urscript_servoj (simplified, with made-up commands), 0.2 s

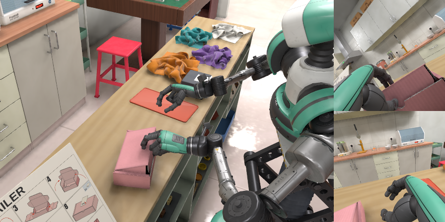R joints 16 51 -38 136 -11 -71 120, 486 -150 128, 60 45 -66, 70 -70 16, 28, tips 15 26 124, 24 68 125, 6 69 125, -10 41 66, -22 39 60. L joints 62 42 -95 121 -29 -78 101, 507 51 88, 68 -7 -73, -73 0 -68, 32, tips 15 -24 124, 23 -71 125, 7 -71 125, -10 -42 60, -21 -40 54. Torso joints 250. Base. Camera 410 885 873, 5 -80 -59, -99 -10 5
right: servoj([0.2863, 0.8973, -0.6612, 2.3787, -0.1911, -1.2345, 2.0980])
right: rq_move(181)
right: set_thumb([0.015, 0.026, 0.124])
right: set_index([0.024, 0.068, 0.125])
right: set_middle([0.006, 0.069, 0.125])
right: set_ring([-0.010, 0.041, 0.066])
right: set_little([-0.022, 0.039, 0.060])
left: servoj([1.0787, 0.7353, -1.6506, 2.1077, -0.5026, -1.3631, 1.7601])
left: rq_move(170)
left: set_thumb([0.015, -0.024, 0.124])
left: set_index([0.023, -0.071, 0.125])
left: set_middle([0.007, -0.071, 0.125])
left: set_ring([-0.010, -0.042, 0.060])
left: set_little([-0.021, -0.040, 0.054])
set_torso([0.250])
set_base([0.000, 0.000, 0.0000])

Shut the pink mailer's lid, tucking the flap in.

right: servoj([0.2870, 0.8967, -0.6612, 2.3774, -0.1901, -1.2339, 2.0976])
right: rq_move(182)
right: set_index([0.023, 0.068, 0.125])
right: set_ring([-0.010, 0.041, 0.065])
right: set_little([-0.021, 0.039, 0.060])
left: servoj([1.0808, 0.7378, -1.6446, 2.1101, -0.4775, -1.3573, 1.7540])
left: rq_move(175)
left: set_thumb([0.016, -0.025, 0.124])
left: set_index([0.023, -0.070, 0.125])
left: set_middle([0.007, -0.070, 0.125])
left: set_ring([-0.010, -0.042, 0.061])
